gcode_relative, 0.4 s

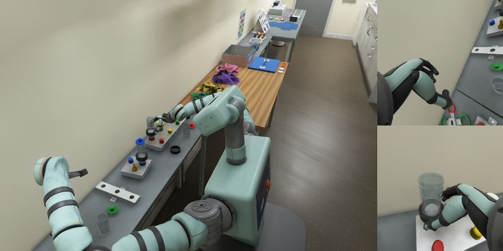R 618 -368 909, 39 51 -77, 79 -61 0, 69, tips 13 -2 105, 19 80 106, 4 80 105. L 576 295 1076, 0 0 -100, -90 44 0, 29, tips 13 -11 91, 13 -68 92, 5 -36 62. Base. Camera -52 687 1764, 33 -76 -56, -91 -40 2

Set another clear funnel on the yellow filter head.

T1 G91 G1 X-24.8 Y-30.2 Z59.1 A-1.9 B-0.3 C3.7 S58.7
T1 M100 (thumb) 0.3 5.9 0.1
T1 M100 (index) -0.5 -4.6 0.1
T1 M100 (middle) -0.6 -5.3 -0.2
T2 G91 G1 X-0.7 Y-0.5 Z0.5 A0.0 B0.0 C0.0 S28.6
